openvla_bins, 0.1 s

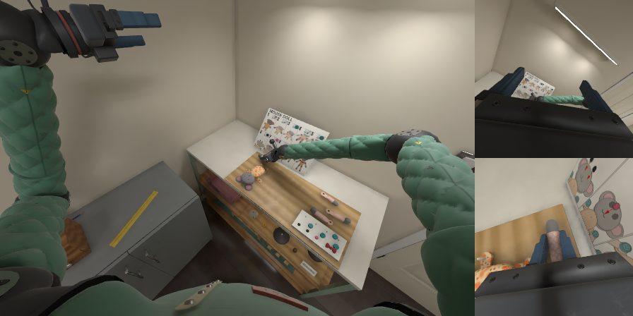R 179 -5 1097, -46 14 88, 75 -48 46, 24. L -207 -283 355, 70 -47 55, 68 19 -70, 110. Base. Camera 1618, 0 -69 -72

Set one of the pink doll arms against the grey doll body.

128 127 127 128 129 129 0 128 128 128 128 128 128 255 128 128 128
